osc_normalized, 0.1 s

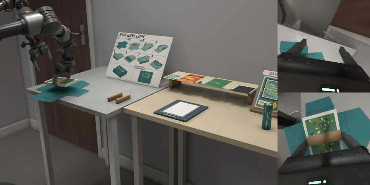R 518 99 60, -26 33 -91, 78 63 0, 107. L 460 313 121, 26 26 -93, 72 58 37, 110. Base. Camera 223 -1683 576, 37 87 -33, 91 -40 -3

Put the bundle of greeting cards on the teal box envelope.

[0.001, 0.001, -0.019, 0.000, 0.000, 0.000, -0.76, 0.000, 0.000, 0.000, 0.000, 0.000, 0.000, -1.00, 0.000, 0.000, 0.000]
